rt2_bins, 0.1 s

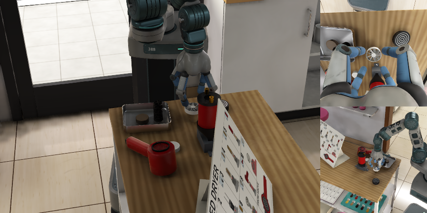R 507 122 94, 0 0 -100, 57 82 0, 67, tips 0 -43 157, 43 0 157, 0 43 157, -43 0 157. Base. Camera 1844 56 901, -84 -2 -53, -1 100 -3

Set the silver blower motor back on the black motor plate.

0 128 128 128 128 128 128 148 128 128 128 128 128 128 128 128 128 128 128 128 128 128 128
